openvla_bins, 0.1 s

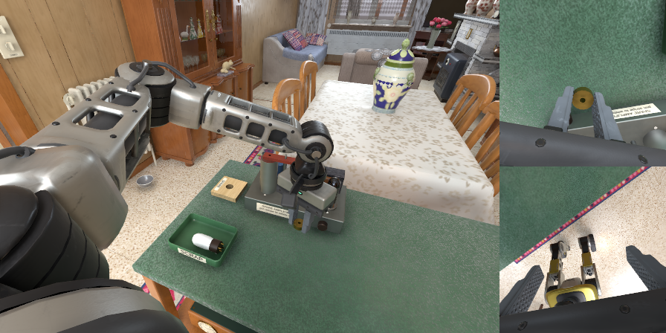R 348 20 48, 0 82 57, 70 41 -58, 110. L 113 128 539, 0 82 57, -70 -41 59, 25. Base. Head 45 35. Camera 1301, 0 -82 -57

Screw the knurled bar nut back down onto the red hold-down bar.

128 128 128 128 128 128 255 128 117 131 128 94 106 36 128 128 128 128 128
